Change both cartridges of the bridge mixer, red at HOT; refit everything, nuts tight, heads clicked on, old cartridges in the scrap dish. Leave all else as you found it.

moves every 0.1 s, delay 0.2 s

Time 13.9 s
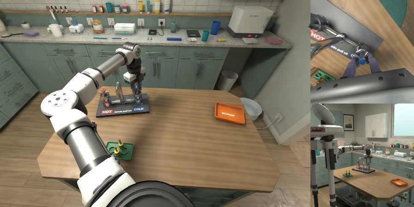C546 R475626396500600499561501579033e437571313 E496546

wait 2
R500494500
R500488500
R500479500
R501471499
R503483493
R505496486
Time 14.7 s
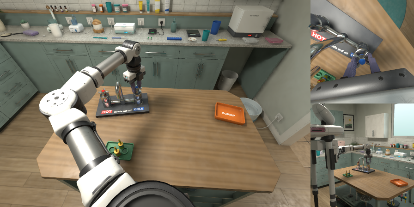C546 R475622396500600500561500579033e437569312 E496546

R509509475
R512520465
R514530461
R514535461
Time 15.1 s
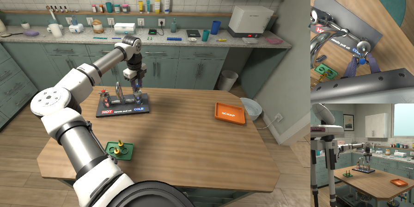C546 R477619390500600500561501579033e434568309 E496546

R514539462
R514539465
R511539472500500499500
R508537479
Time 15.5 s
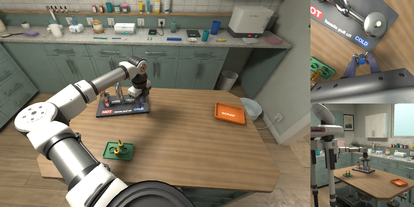C546 R483634373499600500561501579033e426574301 E496546

R504531489e497519495
R502523497
R500512500
hold
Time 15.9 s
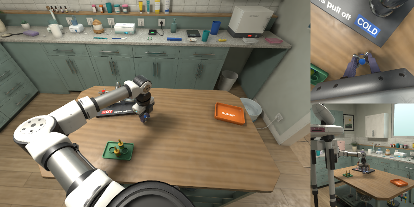C546 R486649364500600500561500579033e423582297 E496546

hold
R500502500500500500516
hold
hold
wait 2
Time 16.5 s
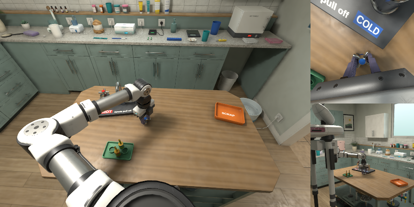C546 R486652364500600500561500579033e423584298 E496546

hold
hold
hold
hold
R500495500
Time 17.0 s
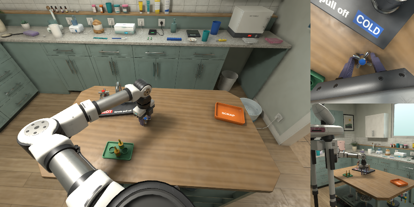C546 R486652364500600500561500579049e423584298 E496546

R500489500
R499483500
R499477501499501500517
R497468507500505500500
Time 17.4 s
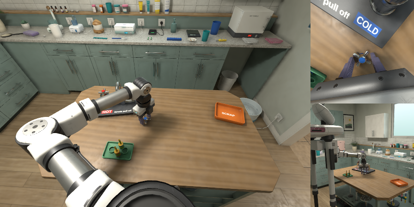C546 R486649364500600500561500579049e423583297 E496546

R494462515500509501500
R491462525500511501500
R488466533500512500500
R486471538500512500500
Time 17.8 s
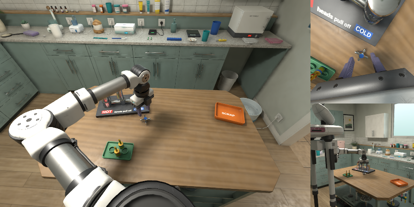C546 R485635368500600500568500573056e424576299 E496546

R485476540500511500500
R485482539500511500500
R486488537500511501500
R489499529501511501500
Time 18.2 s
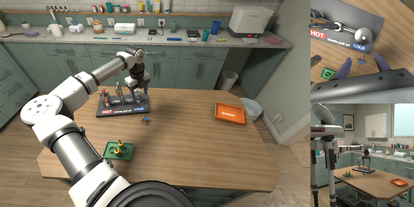C546 R479623385500600499580500560066e430570306 E496546

R493509519501511501500
R496519510
R499523503500502500500
R500521500
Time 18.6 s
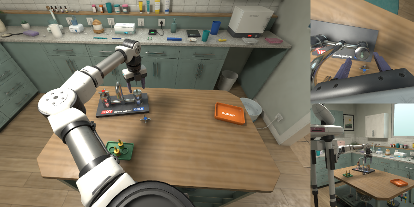C546 R475623396500600499588501547066e437570312 E496546

R500515500
R500508500
hold
hold
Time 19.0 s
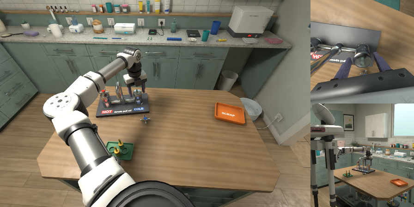C546 R475631396500600499589501546066e437574313 E496546

R500499500500500500476
hold
hold
hold
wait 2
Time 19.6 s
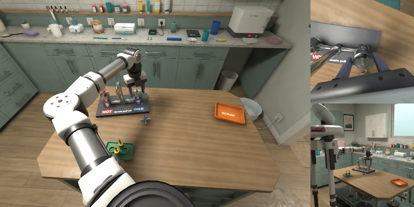C546 R475631396500600499589501546053e437574313 E496546

hold
R500500500500500500492
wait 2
R500494500
R500487500
R500477500
R500470500
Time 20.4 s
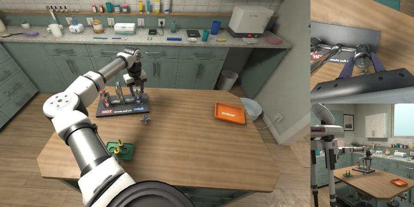C546 R475630396500600499589501546049e437574313 E496546

R500466500
R501466500
R507472500
R516482500
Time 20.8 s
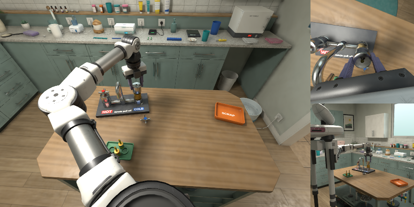C546 R475619396500600499589500546049e438568313 E496546

R529496500
R540509500
R545519501e516511514
R546525501e518516516
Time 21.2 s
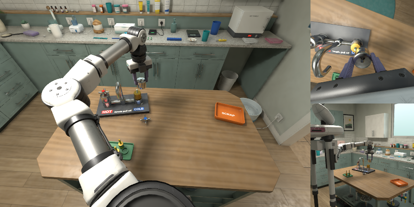C546 R484611396500600499589501546049e441563315 E496546

R545529501
R543532501
R540535501
R536537500
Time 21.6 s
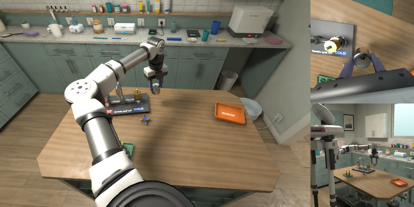C546 R504622396499600499589501546049e449569322 E496546

R528538500
R520537500
R510531500
R504521500500500499514
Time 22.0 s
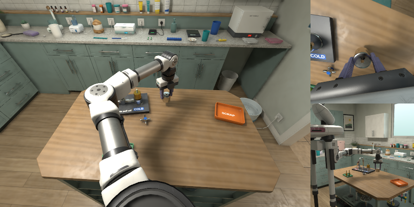C546 R518639396499600499589501546049e457577327 E496546

R500511500
hold
hold
hold
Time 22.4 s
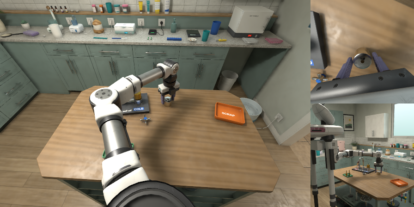C546 R519647396500600499589500546063e459582328 E496546

hold
R500486500
R498471500500501500491
R489461500501508501500
R477460500500515501500
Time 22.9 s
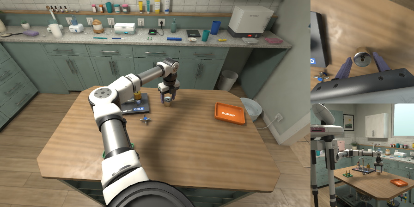C546 R519643396500600499589500546063e459581328 E496546

R465462500500519500500
R455468499500519500500
R449474499500519500500
R447479499500519500500
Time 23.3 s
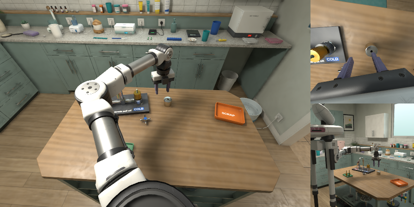C546 R510628396500600500596500529054e453572325 E496546

R447486500500519500500
R448494500500519501500
R459507500500520501500
R473518500500518501500
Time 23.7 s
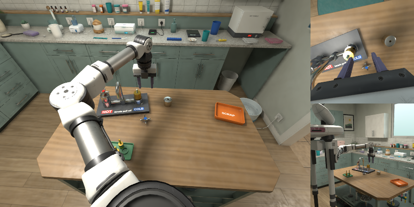C546 R485618396500600500600500497054e442568317 E496546

R487525500500511500500
R496527499500504500500
R500521500
R501514500
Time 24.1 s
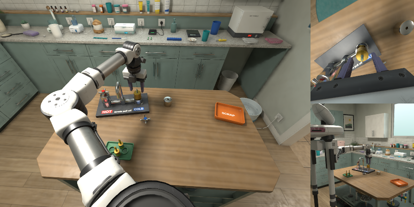C546 R475625396500600500597500477054e437571313 E496546

R500507500
R500502500
hold
R500500500500500500477
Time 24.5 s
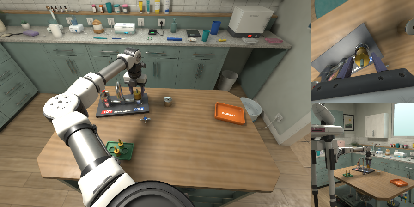C546 R475631396500600500597500476054e436575313 E496546

hold
R500500500
hold
hold
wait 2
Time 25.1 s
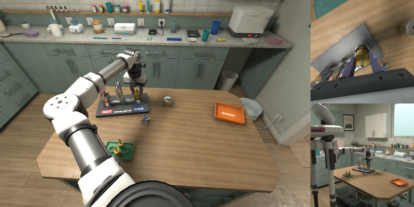C546 R475631396500600500597500476040e436575313 E496546

hold
R500500500500477500490
R500499500500454500500
R500499500500445499500e499502499
R501499500500444499500
R501499500500444499500
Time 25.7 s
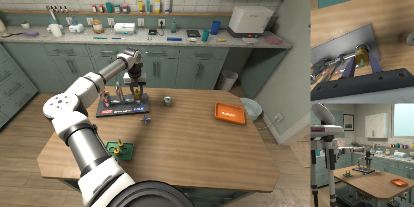C546 R475631396499600500600501508039e437574313 E496546

R501499500500445499500
R501499500500445499500
R501500500500445498500
R501500500500445498500
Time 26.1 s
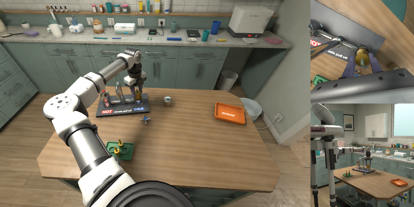C546 R475631396499600500562501579039e437574313 E496546

R501500500500444499500
R501500501500444499500
R501500501500445499500e499503499
R501500501500445499500
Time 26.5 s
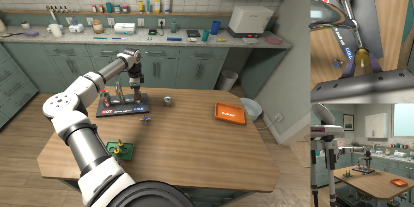C546 R475631396500600499484501599039e437574313 E496546

R501500501500445499500
R501500501500445499500
R501500501500445499500
R501500501500444499500
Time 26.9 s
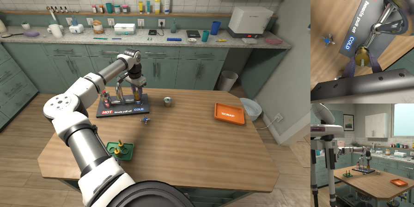C546 R475632396500600500417500555039e436575313 E496546

R501500501500444498500
R501500501501445498500
R501500501501445499500
R501500501500445499500
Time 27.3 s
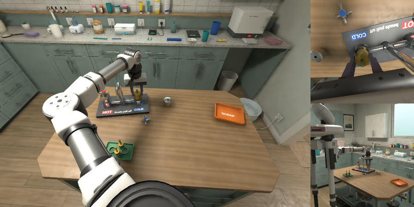C546 R475632396499600500401499486039e437574313 E496546

R501500501500445499500
R501500501501445499500
R500500501501444499500
R500500501501444499500
